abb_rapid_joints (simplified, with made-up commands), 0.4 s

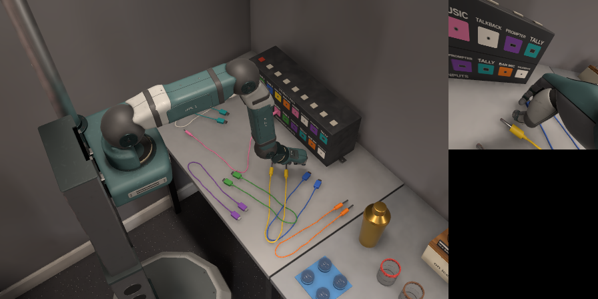R joints 5 78 96 -34 29, 608 -14 52, 13 28 -95, 89 -46 -1, 6, tips 16 31 123, 16 61 124, 7 43 73. Torso joints 929. Base. Camera -37 -884 1497, 24 57 -78, 89 -46 -6
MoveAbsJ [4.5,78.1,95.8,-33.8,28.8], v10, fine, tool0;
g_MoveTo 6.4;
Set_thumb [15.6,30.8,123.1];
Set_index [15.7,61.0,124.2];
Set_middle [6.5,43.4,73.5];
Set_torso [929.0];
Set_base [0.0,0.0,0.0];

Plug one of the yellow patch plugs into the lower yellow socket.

MoveAbsJ [4.8,78.3,95.7,-34.3,27.7], v10, fine, tool0;
g_MoveTo 13.1;
Set_thumb [15.1,27.1,124.6];
Set_index [15.4,66.8,125.6];
Set_middle [6.0,43.4,74.3];
